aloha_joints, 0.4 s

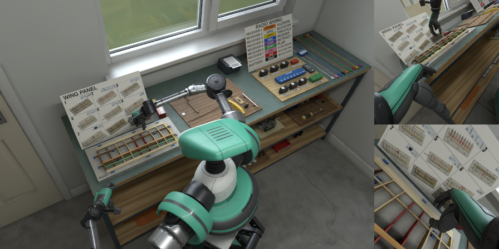R joints 116 44 -110 103 68 -73 78, 569 -167 942, -9 -2 -100, 96 -25 -8, 33, tips 15 23 124, 24 71 125, 7 71 125, -10 40 66, -21 39 59. L joints 56 86 -66 118 125 -36 -43, 423 205 873, -4 -36 -93, -62 74 -26, 96, tips 15 12 123, 21 -106 124, 4 -106 125, -13 -107 122, -28 -104 102. Torso joints 221. Base. Camera -157 567 2106, 34 -57 -75, -84 -55 4
[0.978, 1.493, -1.150, 2.061, 2.187, -0.620, -0.753, 1.00, 0.015, 0.012, 0.123, 0.021, -0.106, 0.124, 0.004, -0.106, 0.125, -0.013, -0.107, 0.122, -0.028, -0.104, 0.102, 2.032, 0.761, -1.926, 1.793, 1.189, -1.271, 1.356, 0.34, 0.015, 0.023, 0.124, 0.024, 0.071, 0.125, 0.007, 0.071, 0.125, -0.010, 0.040, 0.066, -0.021, 0.039, 0.059, 0.221, 0.000, 0.000, 0.000]

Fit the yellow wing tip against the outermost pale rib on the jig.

[0.980, 1.495, -1.149, 2.063, 2.185, -0.620, -0.750, 1.00, 0.015, 0.012, 0.123, 0.021, -0.106, 0.124, 0.004, -0.106, 0.125, -0.013, -0.107, 0.122, -0.028, -0.104, 0.102, 2.079, 1.207, -1.946, 2.081, 1.163, -1.133, 0.977, 0.34, 0.015, 0.023, 0.124, 0.024, 0.070, 0.125, 0.007, 0.071, 0.125, -0.010, 0.040, 0.066, -0.021, 0.039, 0.059, 0.221, 0.000, 0.000, 0.000]
